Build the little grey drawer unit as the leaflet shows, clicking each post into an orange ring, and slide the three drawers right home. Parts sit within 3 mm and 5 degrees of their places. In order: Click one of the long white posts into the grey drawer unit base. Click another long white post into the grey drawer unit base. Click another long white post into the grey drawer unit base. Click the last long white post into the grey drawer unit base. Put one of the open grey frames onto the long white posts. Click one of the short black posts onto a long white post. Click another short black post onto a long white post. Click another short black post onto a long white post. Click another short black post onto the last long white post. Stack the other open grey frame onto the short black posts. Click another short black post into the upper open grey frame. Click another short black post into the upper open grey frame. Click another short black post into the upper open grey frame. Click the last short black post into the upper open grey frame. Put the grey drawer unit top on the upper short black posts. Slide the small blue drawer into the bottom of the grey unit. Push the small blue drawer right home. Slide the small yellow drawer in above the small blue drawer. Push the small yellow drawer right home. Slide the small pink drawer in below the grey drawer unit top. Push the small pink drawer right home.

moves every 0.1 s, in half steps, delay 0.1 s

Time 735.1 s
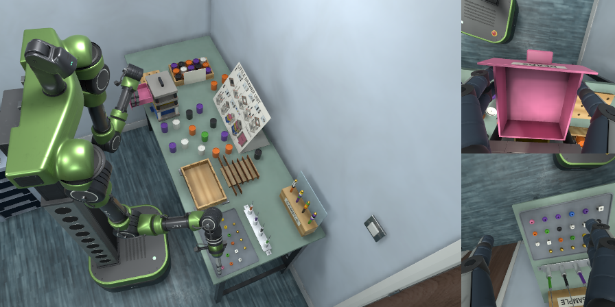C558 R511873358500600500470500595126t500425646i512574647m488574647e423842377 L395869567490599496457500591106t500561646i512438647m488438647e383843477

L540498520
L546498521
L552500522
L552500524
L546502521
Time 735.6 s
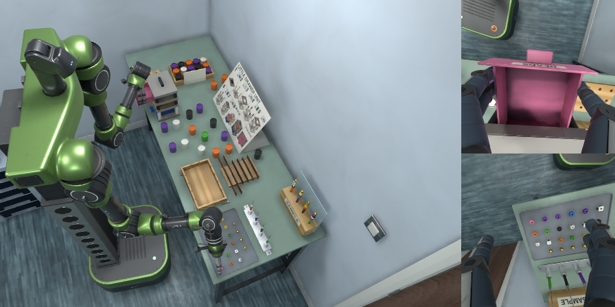C558 R511873358500600500470500595126t500425646i512574647m488574647e423842377 L404869572490599496458500591106t500561646i512438647m488438647e386843484

L535502515
L520502509
hold
hold
hold
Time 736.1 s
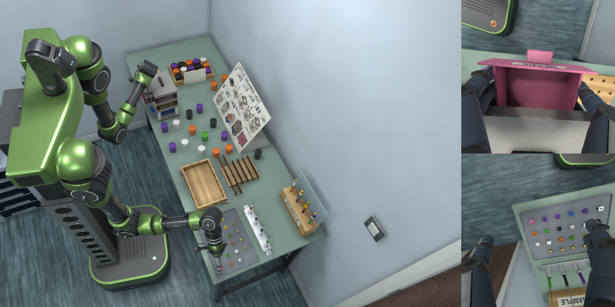C558 R511873358500600500470500595126t500425646i512574647m488574647e423842377 L411869575490599496457500591106t500561646i512438647m488438647e388843489

L498498498
hold
hold
hold
L496500499
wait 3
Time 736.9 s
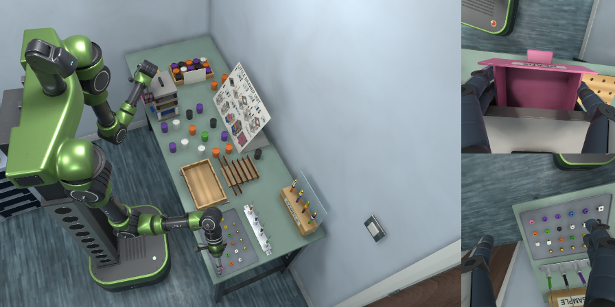C558 R511873358500600500470500595126t500425646i512574647m488574647e423842377 L411869575490599496458500591106t500561646i512438647m488438647e388843488

Lt500487502i500513502m500513502
L498498500t500496501i500504501m500505501
Lt500501500i500499500m500499500
Lt500502500i500498500m500498500
L498498498t500503500i500497500m500497500
Lt500504500i500496500m500496500
Lt500512499i500489498m500489499
